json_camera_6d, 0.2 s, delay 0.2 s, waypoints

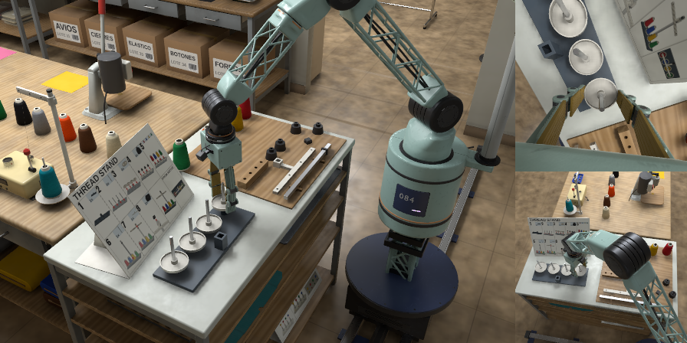R -111 86 1730, 0 80 60, -54 -51 67, 82. Camera 1155, 0 -81 -58
{"arm": {"position": [-0.111, 0.086, 1.730], "rotation": [-0.843, 0.319, -0.434, -0.538, -0.505, 0.675], "gripper": 0.082}}

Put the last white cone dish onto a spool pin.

{"arm": {"position": [-0.111, 0.100, 1.740], "rotation": [-0.843, 0.315, -0.437, -0.538, -0.505, 0.674], "gripper": 0.072}}
